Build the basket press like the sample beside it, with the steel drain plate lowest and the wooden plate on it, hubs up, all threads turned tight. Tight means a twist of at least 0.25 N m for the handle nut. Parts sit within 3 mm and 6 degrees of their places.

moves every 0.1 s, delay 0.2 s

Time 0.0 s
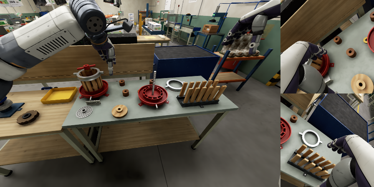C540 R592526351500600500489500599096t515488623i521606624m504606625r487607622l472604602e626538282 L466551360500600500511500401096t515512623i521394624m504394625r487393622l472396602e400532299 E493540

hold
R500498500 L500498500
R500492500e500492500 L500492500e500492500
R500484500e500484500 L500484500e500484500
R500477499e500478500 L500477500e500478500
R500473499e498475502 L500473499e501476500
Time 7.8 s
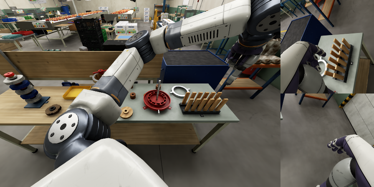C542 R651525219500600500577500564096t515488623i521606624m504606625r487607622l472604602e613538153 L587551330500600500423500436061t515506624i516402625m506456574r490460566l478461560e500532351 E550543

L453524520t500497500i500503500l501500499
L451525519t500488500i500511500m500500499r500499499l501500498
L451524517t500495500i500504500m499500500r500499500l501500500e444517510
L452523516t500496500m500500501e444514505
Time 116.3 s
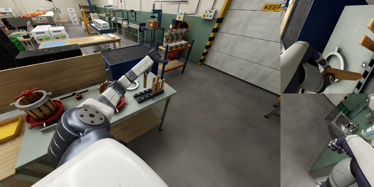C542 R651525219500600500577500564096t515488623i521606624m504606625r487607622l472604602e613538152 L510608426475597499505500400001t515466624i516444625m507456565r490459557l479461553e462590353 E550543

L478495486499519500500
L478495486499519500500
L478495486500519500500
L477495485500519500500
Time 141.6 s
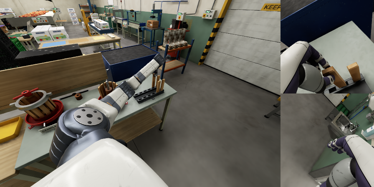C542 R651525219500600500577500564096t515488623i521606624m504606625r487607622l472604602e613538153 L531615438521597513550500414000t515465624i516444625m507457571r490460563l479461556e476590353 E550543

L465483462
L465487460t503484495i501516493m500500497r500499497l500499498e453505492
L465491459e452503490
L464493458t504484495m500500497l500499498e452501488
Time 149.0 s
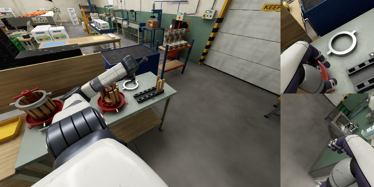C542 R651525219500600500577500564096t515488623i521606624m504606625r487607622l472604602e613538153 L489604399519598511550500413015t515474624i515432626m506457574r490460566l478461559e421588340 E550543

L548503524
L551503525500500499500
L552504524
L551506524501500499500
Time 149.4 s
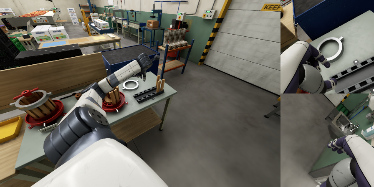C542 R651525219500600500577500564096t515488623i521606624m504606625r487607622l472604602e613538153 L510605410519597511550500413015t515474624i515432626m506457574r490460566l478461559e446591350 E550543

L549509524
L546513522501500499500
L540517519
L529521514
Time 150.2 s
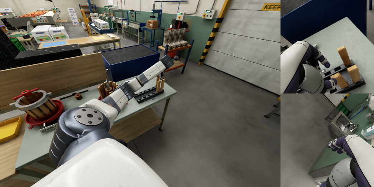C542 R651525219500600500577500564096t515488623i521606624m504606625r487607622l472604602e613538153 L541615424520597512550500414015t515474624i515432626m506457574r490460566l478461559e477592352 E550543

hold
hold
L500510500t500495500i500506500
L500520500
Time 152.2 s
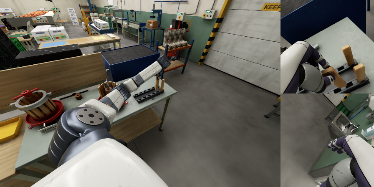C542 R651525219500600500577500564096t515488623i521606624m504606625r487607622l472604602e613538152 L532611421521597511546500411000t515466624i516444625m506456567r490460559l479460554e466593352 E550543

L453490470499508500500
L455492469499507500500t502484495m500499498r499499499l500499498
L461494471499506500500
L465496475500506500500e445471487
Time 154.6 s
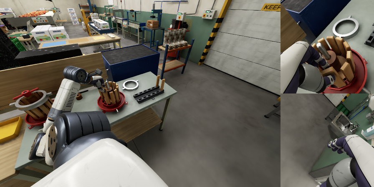C542 R651525219500600500577500564096t515488623i521606624m504606625r487607622l472604602e613538152 L438609378524597500500500400001t515466624i516444625m506455563r490457556l478458551e403609290 E550543

hold
hold
hold
L501500500500499500500
L502501499500497500500
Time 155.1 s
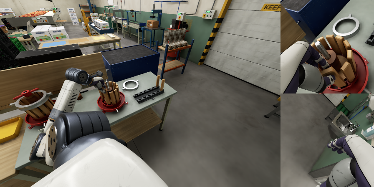C542 R651525219500600500577500564096t515488623i521606624m504606625r487607622l472604602e613538152 L438611379524597500500500400001t515466624i516444625m506455563r490457556l478458551e403610290 E550543

L502502499500496500500
L502502499500496500500
L501502499
L501504499
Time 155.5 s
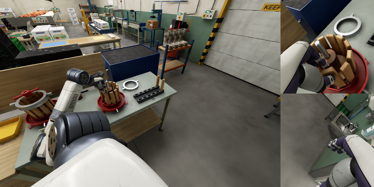C542 R651525219500600500577500564096t515488623i521606624m504606625r487607622l472604602e613538153 L439611379524597501504500400001t515466624i516444625m506455563r490457556l478458551e404610290 E550543

L500505500
L500506500t503483494i503516494r500499500
L500506500
L500505500
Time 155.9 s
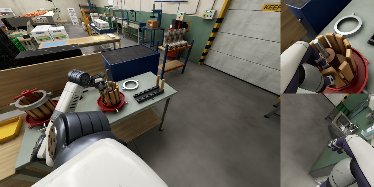C542 R651525219500600500577500564096t515488623i521606624m504606625r487607622l472604602e613538153 L439613379524597501506500400001t515466624i516444625m506455563r490457556l478458551e404611289 E550543

L500505500
L500505500
L500505500
L500505500
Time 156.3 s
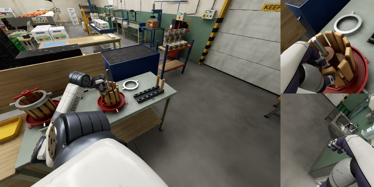C542 R651525219500600500577500564096t515488623i521606624m504606625r487607622l472604602e613538153 L439615379524597501506500400001t515465624i517444626m506455563r490457556l478458551e405612288 E550543

L500506500
L500506500
L500505500
L500505500
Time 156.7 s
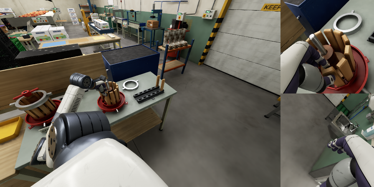C542 R651525219500600500577500564096t515488623i521606624m504606625r487607622l472604602e613538153 L439618379524597501506500400001t515465624i517444626m506455563r490457556l478458551e405613287 E550543

L500504500
hold
L500501500
hold
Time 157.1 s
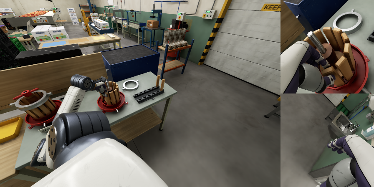C542 R651525219500600500577500564096t515488623i521606624m504606625r487607622l472604602e613538153 L439619379524597502506500400001t515465624i517444626m506455563r490457556l478458551e406613286 E550543

hold
hold
Le509509504
Lt504484494e518516506
Le519516506
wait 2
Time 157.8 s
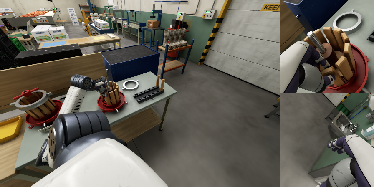C542 R651525219500600500577500564096t515488623i521606624m504606625r487607622l472604602e613538153 L439619379524597502506500400001t516465624i517444626m506455563r490457556l478458551e409616287 E550543

hold
hold
hold
Lt502487496i501514495
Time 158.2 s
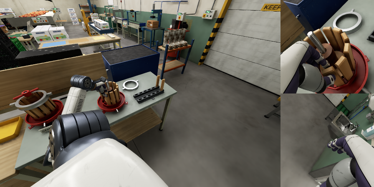C542 R651525219500600500577500564096t515488623i521606624m504606625r487607622l472604602e613538153 L439619379524597502506500400001t516465624i517444626m506455563r490457556l478458551e412619288 E550543

L500500500t501494498i501506498
L500499500t500501500i500499500
L500497500t501503500i501497500
L500486501t501504500i500495500
L501475500t500509500i499488499m500500502r500502503l500501503
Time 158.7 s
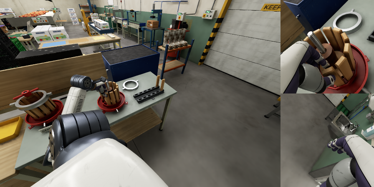C542 R651525219500600500577500564096t515488623i521606624m504606625r487607622l472604602e613538153 L439619379524597501506500400003t516467624i517443626m506455563r490457556l478458551e411618288 E550543

L506471499t499507500i498490499m500501507r500501503
L514473499t499503501i499494500m500500505r500502506l501502506
L528478502t499500500i499499500m500500506l500501503
L542481507m500500505l500500503
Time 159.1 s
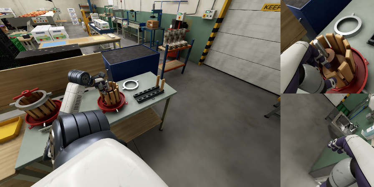C542 R651525219500600500577500564096t515488623i521606624m504606625r487607622l472604602e613538153 L440611379524597502506500400014t516474624i516433625m507456566r490458558l478459553e410616292 E550543

L548487515m500501504r500500502l500500502
L549492523499499500500m500500503r500500502
L546496530500497500500r500500502
L543497534500496499500r500500502l501500501
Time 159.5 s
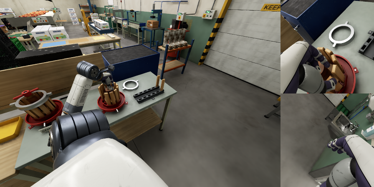C542 R651525219500600500577500564096t515488623i521606624m504606625r487607622l472604602e613538153 L455603382524597502506500400015t515474624i515432625m507456573r490459563l478460557e410611305 E550543

L542499536500494499500
L542500537500493499500e511471542
L542501538501493500500r500501501l500501501
L541501537501493500500
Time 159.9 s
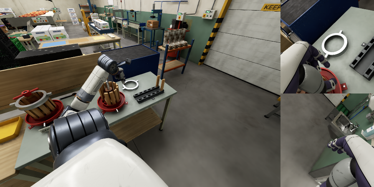C542 R651525219500600500577500564096t515488623i521606624m504606625r487607622l472604602e613538153 L474602395524597502511499401015t515474624i515432625m507456574r490459565l479460559e415603323 E550543

L539501535501493499500
L537502534501493499500
L536503533500493499500
L539503534500493499500
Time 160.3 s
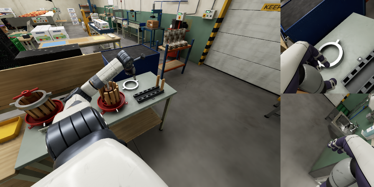C542 R651525219500600500577500564096t515488623i521606624m504606625r487607622l472604602e613538153 L491602410523597505521500402015t515474624i515432625m507456574r490460566l479461560e421588340 E550543

L543504534500493499500
L546505533501493500500
L547506531501493500500
L548506530501493500500
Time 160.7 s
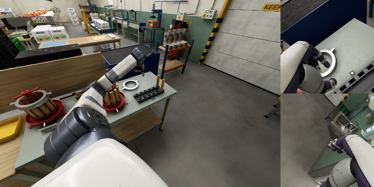C542 R651525219500600500577500564096t515488623i521606624m504606625r487607622l472604602e613538153 L506603424523597507532499405015t515474624i515432625m507456574r490460566l478461560e441588350 E550543

L549508529501493500500
L550510528501493500500
L547515524500493500500
L542519519500494500500
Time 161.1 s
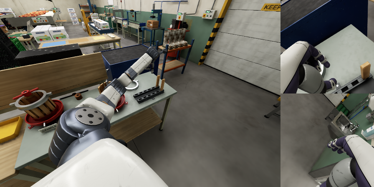C542 R651525219500600500577500564096t515488623i521606624m504606625r487607622l472604602e613538153 L525605437522597510542500409015t515474624i515432625m507456574r490460566l478461560e468587355 E550543

L530522511501496500500
L516523505501497500500
L506519501
hold
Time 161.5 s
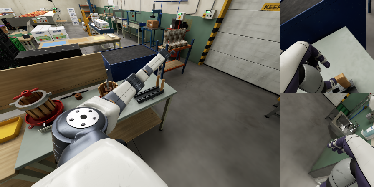C542 R651525219500600500577500564096t515488623i521606624m504606625r487607622l472604602e613538153 L541612446520597512550500413015t515474624i515432625m507456574r490460566l478461560e491579354 E550543

hold
hold
hold
hold
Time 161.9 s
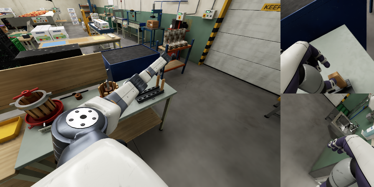C542 R651525219500600500577500564096t515488623i521606624m504606625r487607622l472604602e613538153 L542617446520597512551500414015t515474624i515432625m507456574r490460566l478461560e494579353 E550543

L500511500t500496500i500504500
L500521500
L500524500i500504500
L501519501t500497500i500504500
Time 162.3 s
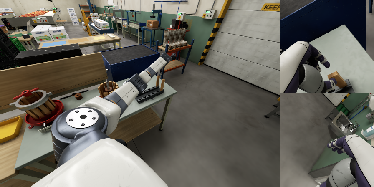C542 R651525219500600500577500564096t515488623i521606624m504606625r487607622l472604602e613538153 L542618446521597512551500414014t515473624i515432625m507456574r490460566l478461560e494580353 E550543

L500511500t500497500i501504500
L500504499i501505500
Lt500497500i501505500
L500500500t500497500i500504500
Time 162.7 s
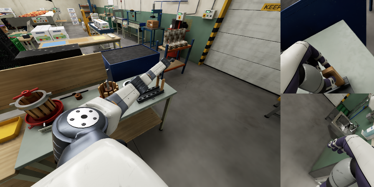C542 R651525219500600500577500564096t515488623i521606624m504606625r487607622l472604602e613538153 L542626446520597512551500414007t515469624i515438625m507456574r490460566l478461560e495582351 E550543

Lt500497500i500504500
L500498500t500499499i500502499
L500488500t500493498i501508497m500500498r500499498l500500499
L500475499t501486495i502514494m500500497r500500497l501500497
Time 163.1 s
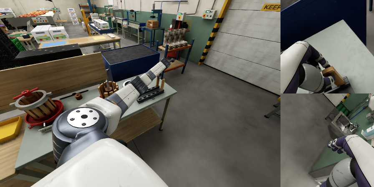C542 R651525219500600500577500564096t515488623i521606624m504606625r487607622l472604602e613538153 L542626446520597512551500414003t515467624i516442626m507456574r490460566l478461560e495582351 E550543

L499464495500503499500t502484495i503515494
L497459489500506500500t502484495m500500497r500500497l501499497
L492460478500510500500m500500497r500500497l501499497e467508507
L488462468500514500500i502515494m500500497r500500497
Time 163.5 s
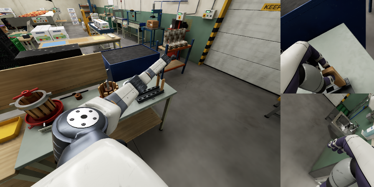C542 R651525219500600500577500564096t515488623i521606624m504606625r487607622l472604602e613538153 L542617445521597512549500413001t515466624i516444625m507456571r490460563l479461557e492581352 E550543

L482467462500517500500m500500497r500500497l500500498
L477470460499518500500
L473473459499518500500m500500497r500499497l500500498
L470476461499518500500
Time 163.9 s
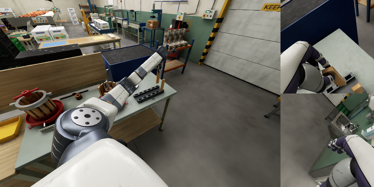C542 R651525219500600500577500564096t515488623i521606624m504606625r487607622l472604602e613538153 L538602433523597509533501406000t515465624i517444625m507456568r490460560l479460554e476586354 E550543

L466478463499518500500m500500497l500499498e445496496
L462479465499518500500r499499499e443493493
L458481468499518500500
L456483470499518500500m500499499r499499499l500499499
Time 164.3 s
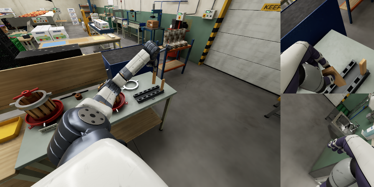C542 R651525219500600500577500564096t515488623i521606624m504606625r487607622l472604602e613538153 L526592417524597503508501400000t515465624i517444625m507456565r491459557l479460552e454588353 E550543

L455483472499518500500
L454484474499518500500e456497479
L452485477499518500500e471512478
L450488480499518500500
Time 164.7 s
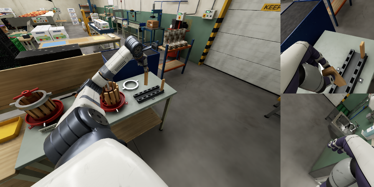C542 R651525219500600500577500564096t515488623i521606624m504606625r487607622l472604602e613538153 L508584404523597497483501401001t515465624i517444625m507455563r490458556l478459551e431583348 E550543

L448489483499517500500
L447491485499515500500e489516483
L446492487499510500500e480506481
L445493488e474499479
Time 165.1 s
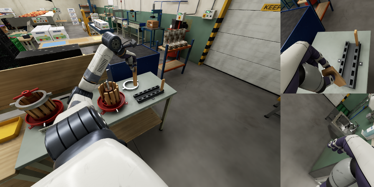C542 R651525219500600500577500564096t515488623i521606624m504606625r487607622l472604602e613538153 L488579395522597491459501409001t515465624i517444625m507455563r490458556l478459551e422590339 E550543

L444493489499501500500e473497478
L445495491e474496477
L445498493e474494476
L445500494e474493474
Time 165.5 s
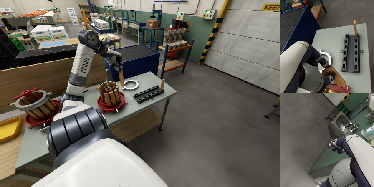C542 R651525219500600500577500564096t515488623i521606624m504606625r487607622l472604602e613538153 L465575389521597488451500413001t515465624i517444625m507455563r490458556l478459551e413592331 E550543

L445505495e475493472
L447510495t503485495r500499499e476493469
L457517494e481498470
L470525494e489508473
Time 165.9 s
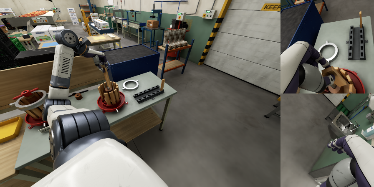C542 R651525219500600500577500564096t515488623i521606624m504606625r487607622l472604602e613538153 L442575387521597488451500413001t515465624i517444625m507455563r490458556l478459551e402589320 E550543

L485537493
L497546493
L504551493
L506551493
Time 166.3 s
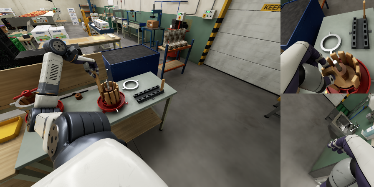C542 R651525219500600500577500564096t515488623i521606624m504606625r487607622l472604602e613538153 L429586384521597488451500413001t516465624i517444625m507455563r490457556l478458551e397592309 E550543

L505543495
L503532498
L501517500
L500506500
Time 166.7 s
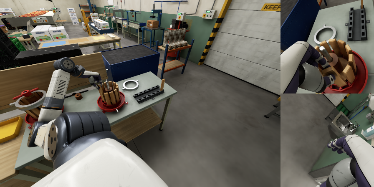C542 R651525219500600500577500564096t515488623i521606624m504606625r487607622l472604602e613538153 L430606382521597488451500413001t516465624i517444625m507455563r490457556l478458551e400602299 E550543

hold
hold
L500500500
L499501499500497500500
L498503499500495500500
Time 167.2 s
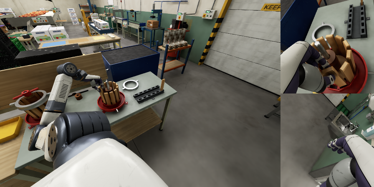C542 R651525219500600500577500564096t515488623i521606624m504606625r487607622l472604602e613538153 L431610381521597488451500413001t516465624i517444625m507455563r490457556l478458551e400604297 E550543

L499504499500496500500
L500505499500498500500
L500505500
L500505500
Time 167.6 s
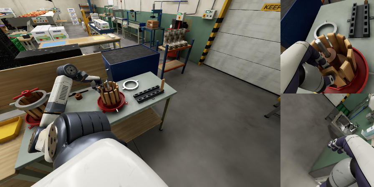C542 R651525219500600500577500564096t515488623i521606624m504606625r487607622l472604602e613538153 L430612381522597489455500411001t516465624i517444625m507455563r490457556l478458551e401605296 E550543

L500505500
L501506500
L501506500
L501505500501500501500
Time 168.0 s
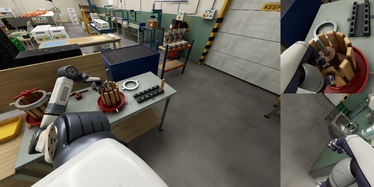C542 R651525219500600500577500564096t515488623i521606624m504606625r487607622l472604602e613538153 L430614381521597489455500410001t516465624i517444625m507455563r490457556l478458551e401606295 E550543

L500505500
L500505499
L500505500
L501505500
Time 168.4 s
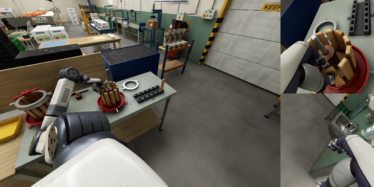C542 R651525219500600500577500564096t515488623i521606624m504606625r487607622l472604602e613538153 L430616381521597490455500410001t516465624i517444625m507455563r490457556l478458551e402607294 E550543

L500506500
L500505500i502514495
L500503500
hold
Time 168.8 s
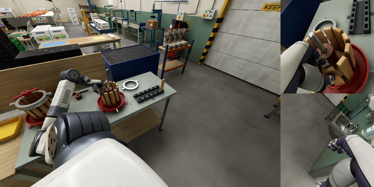C542 R651525219500600500577500564096t515488623i521606624m504606625r487607622l472604602e613538153 L430619381521597490455500410001t516465624i517444625m507455563r490457556l478458551e402608293 E550543

hold
Lt502489496i501511496
L500499500t501496499i500504499
Lt500501500i500499500
L500497500t500503500i500497500
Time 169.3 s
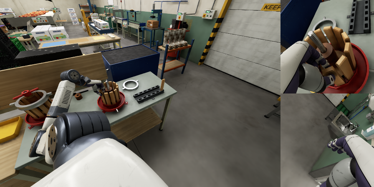C542 R651525219500600500577500564096t515488623i521606624m504606625r487607622l472604602e613538153 L431619381521597490455500410001t516465624i517443625m507455563r490457556l478458551e402608292 E550543

L500490500t500505500i500495500
L500483500t500507500i499492500m500502503r500501504l500501504
L500481500t500504500m500501503l500501503
L500484500i499496500m500501507r500502507l501502506
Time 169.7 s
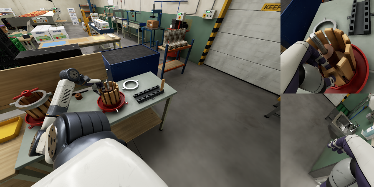C542 R651525219500600500577500564096t515488623i521606624m504606625r487607622l472604602e613538153 L431616381521597490455500410007t515469624i516439625m507455563r490457556l478459551e402607293 E550543

L500491500m500500504r500501503l500500503
Lr500500502l500500503
L500499500m499500502r500500502l500500502
hold
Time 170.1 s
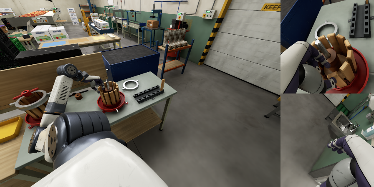C542 R651525219500600500577500564096t515488623i521606624m504606625r487607622l472604602e613538153 L431611381521597490455500410012t515472624i515433625m507456569r490459562l478460556e401605295 E550543

L500500500m500500502r500500502
Lm500500502r500500502l501500501
Lm500500502r500500502
L500497500m500500502l501500501
L500485501m500500502
